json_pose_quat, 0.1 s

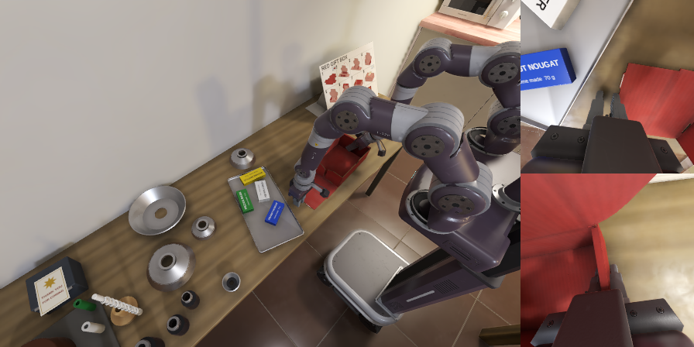R 442 -115 25, 49 3 -87, 6 -100 0, 14. L 403 284 12, -1 0 -100, 8 -100 0, 16. Base. Camera 128 723 844, 46 -40 -79, -66 -75 -1
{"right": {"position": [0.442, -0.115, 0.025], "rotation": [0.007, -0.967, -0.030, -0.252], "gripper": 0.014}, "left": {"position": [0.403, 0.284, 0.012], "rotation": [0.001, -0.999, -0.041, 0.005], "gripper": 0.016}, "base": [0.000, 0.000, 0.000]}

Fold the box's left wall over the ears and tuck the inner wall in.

{"right": {"position": [0.444, -0.115, 0.018], "rotation": [0.010, -0.966, -0.030, -0.258], "gripper": 0.010}, "left": {"position": [0.404, 0.282, 0.014], "rotation": [-0.002, -0.999, -0.041, 0.033], "gripper": 0.018}}
